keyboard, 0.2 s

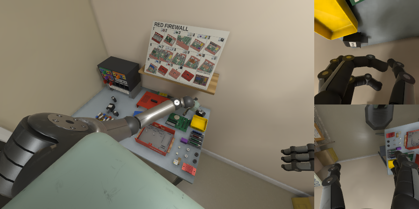R 409 325 44, 0 100 0, -83 0 56, 126, tips 0 -75 145, 23 74 147, 0 74 147, -23 74 147. L 291 678 558, 49 72 48, -64 -7 76, 107, tips 0 62 144, 23 22 97, 0 -62 147, -23 22 98. Base. Camera 1654, 0 76 64, 100 0 0

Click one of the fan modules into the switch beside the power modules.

L> d30 f9 w1 e1
